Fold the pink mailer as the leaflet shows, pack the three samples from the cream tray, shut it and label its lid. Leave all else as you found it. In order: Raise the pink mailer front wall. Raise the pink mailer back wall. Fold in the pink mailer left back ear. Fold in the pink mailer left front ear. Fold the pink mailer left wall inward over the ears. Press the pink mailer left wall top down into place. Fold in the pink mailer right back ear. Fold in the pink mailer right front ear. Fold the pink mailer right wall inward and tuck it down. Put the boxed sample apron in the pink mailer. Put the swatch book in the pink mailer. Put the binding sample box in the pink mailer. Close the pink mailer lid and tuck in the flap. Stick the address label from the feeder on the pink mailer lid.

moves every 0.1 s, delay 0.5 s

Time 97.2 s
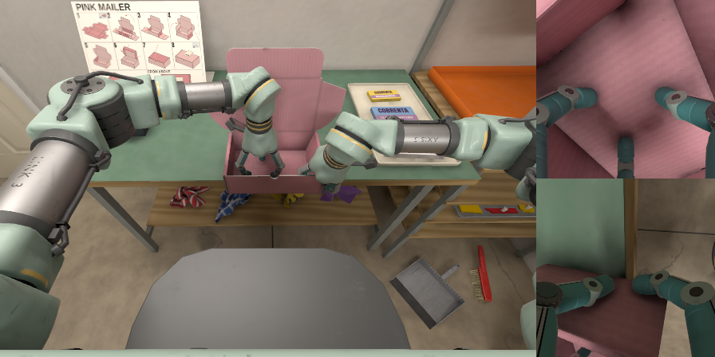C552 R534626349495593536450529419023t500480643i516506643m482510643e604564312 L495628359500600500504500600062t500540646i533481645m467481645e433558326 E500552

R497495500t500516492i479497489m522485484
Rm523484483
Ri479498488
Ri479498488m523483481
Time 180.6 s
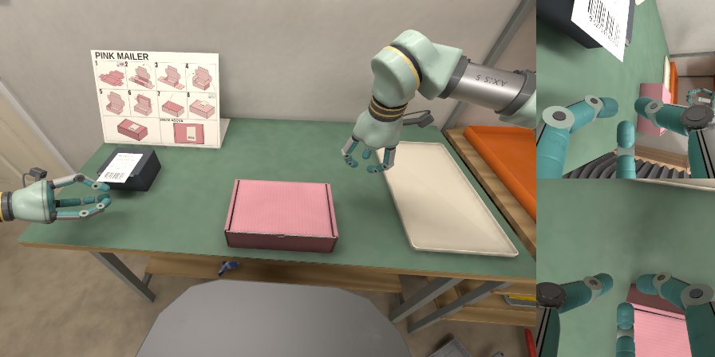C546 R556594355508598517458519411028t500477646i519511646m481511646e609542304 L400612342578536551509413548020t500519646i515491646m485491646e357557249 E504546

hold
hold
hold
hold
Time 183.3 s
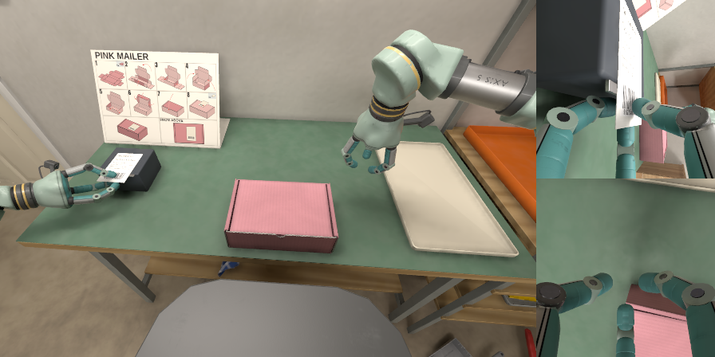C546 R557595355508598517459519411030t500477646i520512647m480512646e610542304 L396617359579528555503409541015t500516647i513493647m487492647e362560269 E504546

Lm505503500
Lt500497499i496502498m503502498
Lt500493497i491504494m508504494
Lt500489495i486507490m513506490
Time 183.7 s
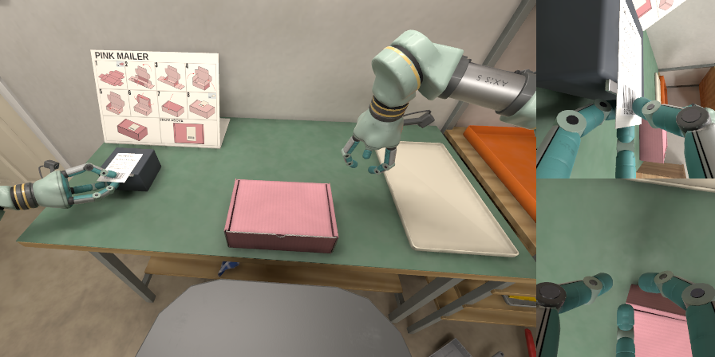C546 R557595355508598517459519411030t500477646i520512647m480512646e610542304 L396617359579528555503409541008t500516647i508496647m491495647e362560269 E504546

Lt500489495i486506490m513507491
Li486506491m514506491
Lm513506492
hold
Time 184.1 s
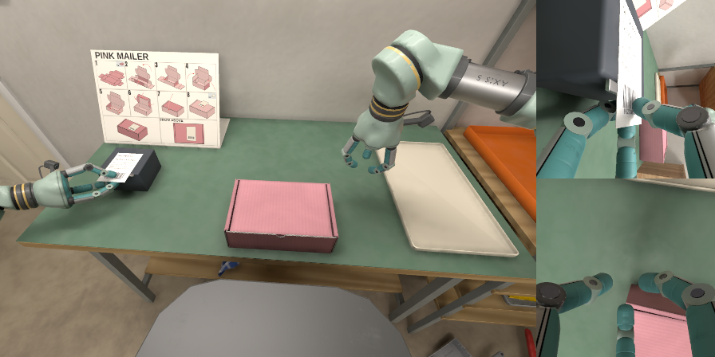C546 R557595355508598517459519411030t500477646i520512647m480512646e610542304 L396617359579528555503409541004t500516647i506498648m493497647e362560269 E504546

Li487504492
hold
hold
L500487497
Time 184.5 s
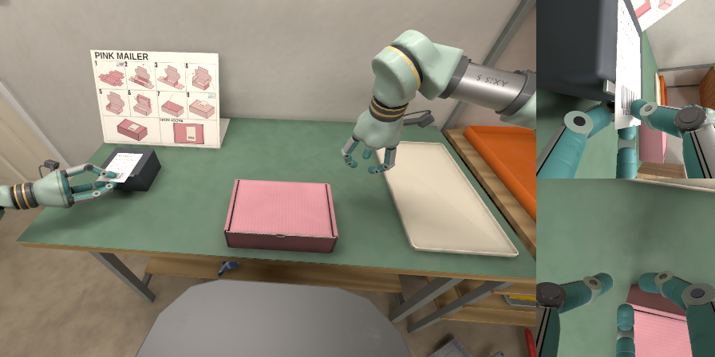C546 R557595355508598517459519411030t500477646i520512647m480512646e609542304 L396617359579527555503409541000t500513646i504501645m494498646e362560269 E504546

L501475495
L508461494
L518452493t500491496
L534451495499501502500
R501499499 L549456497498503505500
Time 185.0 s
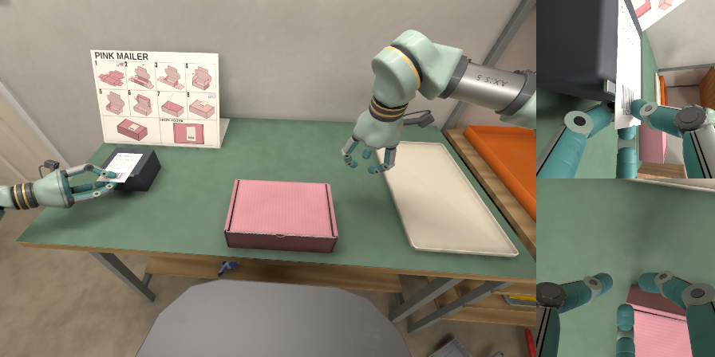C546 R557595355508598517459519411030t500477646i520512647m480512646e609542304 L396617359579527555503409541000t500513646i504501645m494498646e362560269 E504546

Re497501502 L563466499496506508500e501486504
L572476500495508511500i486505492e505485518
L578484500493509513500e509483530
L580487499493510514500e514478539
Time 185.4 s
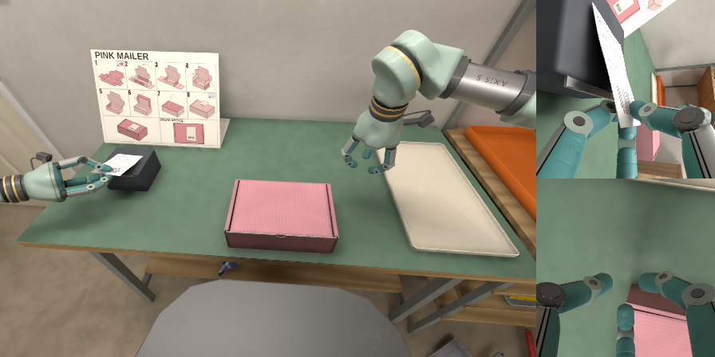C546 R557594355508598517459519411030t500477646i520512647m480512646e610542304 L398607358579528555503409541000t500512645i504501645m494498646e360557263 E504546

L580487499493510514500m514506492e520474548
L580488499493510513500
L579490500494509511500
L578492501495509507500
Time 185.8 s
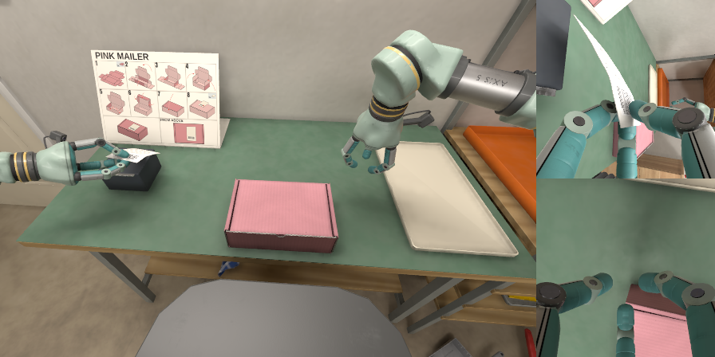C546 R557595355508598517459519411030t500477646i520512647m480512646e609542304 L416596357579536550512411544000t500512646i504500645m494498646e359553262 E504546

L575495502497509502500
L573498503499509497500
L570502505501508493500
L569503507502508489500
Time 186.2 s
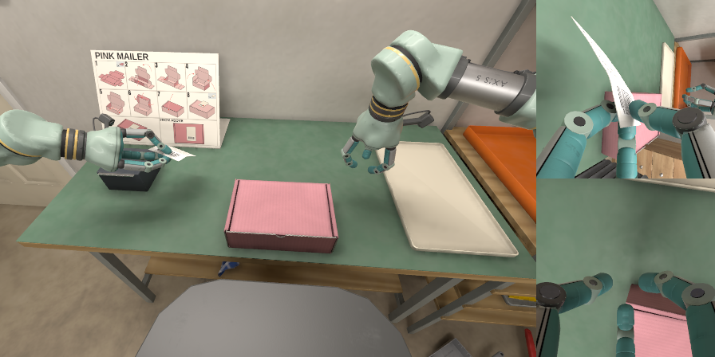C546 R557595355508598517459519411030t500477646i520512647m480512646e609542304 L442593357577552537531419549000t500512646i504500646m494498646e364545275 E504546

L568504507503508488500
L567504507503508487500
L567504507503508487500e541540537
L567504507503508487500
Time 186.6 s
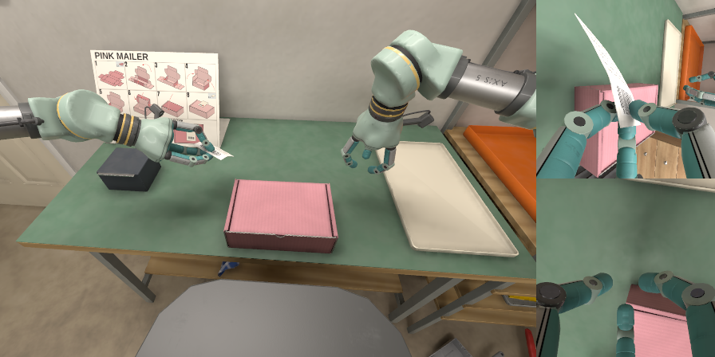C546 R556595355508598517459519411030t500477646i520512647m480512646e609542304 L467591358578557526541422548000t500512646i504500646m494498646e375538292 E504546

L568504508503508487500
L564504507503508487500
L546503504
hold
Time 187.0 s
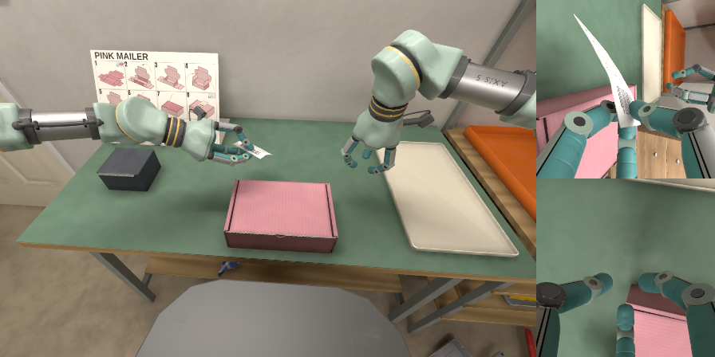C546 R556595355508598517459519411030t500477646i520512647m480512646e609542304 L490593361586547520535417543000t500512646i504500646m494498646e387546306 E504546

L508499500
L501499499500500499500
hold
hold
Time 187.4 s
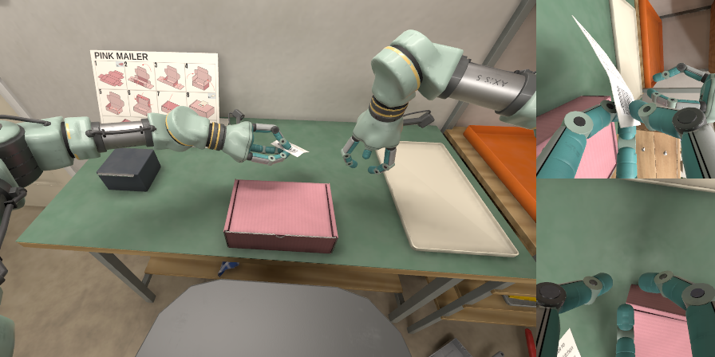C546 R556595355508598517459519411030t500477646i520512647m480512646e609542304 L512594364594533512527411537000t500512646i504500646m494498646e401560316 E504546

L500498499
hold
hold
L499498498
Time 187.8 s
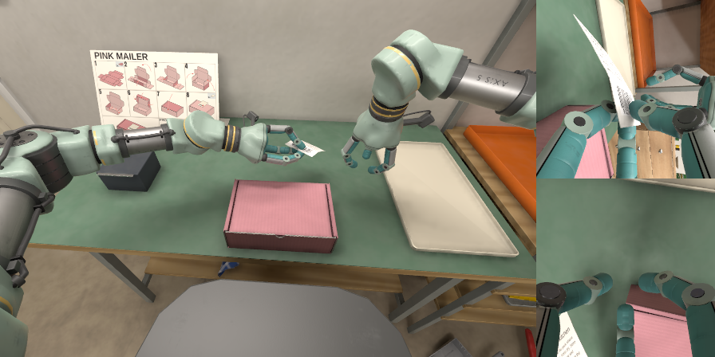C546 R556595355508598517459519411030t500477646i520512647m480512646e609542304 L519595364595529510524410536000t500512646i504500646m494498646e405565318 E504546

hold
hold
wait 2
B497495507
B491485518
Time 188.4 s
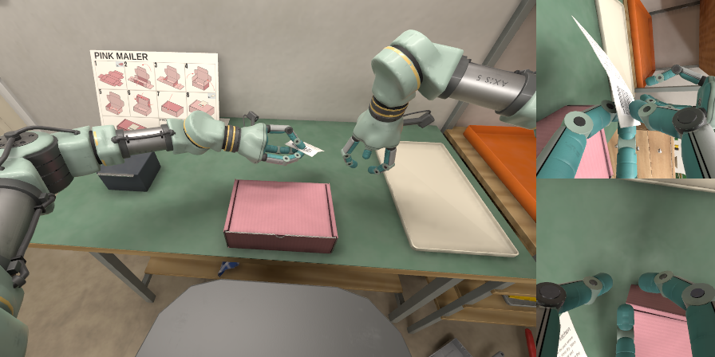C546 R556595355508598517459519411030t500477646i520512647m480512646e609542304 L519595364595529510523410536000t500512646i504500646m494498646e405565318 E504546

B484474531
R504498496501500500500 B478465542
R504498496 B473457552
B470451560
B469446566
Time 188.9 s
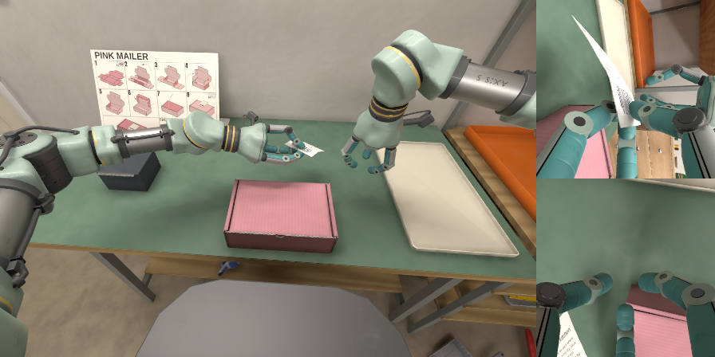C547 R557595355508598517459519411030t500477646i520512647m480512646e610542303 L519595364595529510523410536000t500512646i504500646m494498646e406565318 E504546

B468444568
B468444567
L501499499 B469447564
B471451560
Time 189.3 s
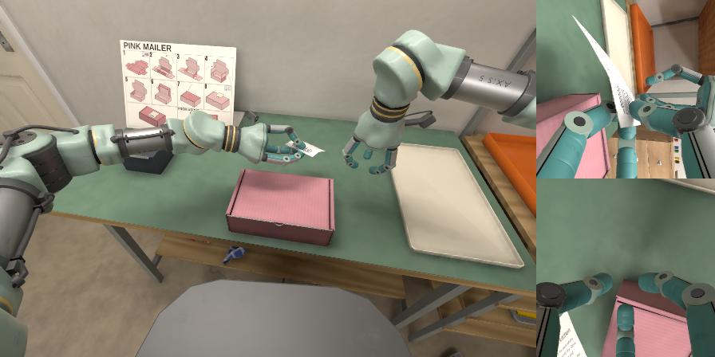C547 R557594354508598518458520411030t500477646i520512647m480512646e610542303 L519594364595529510523410536000t500512646i504500646m494498646e406565318 E504546

B474458552
B479466542
B485475530
B491486518
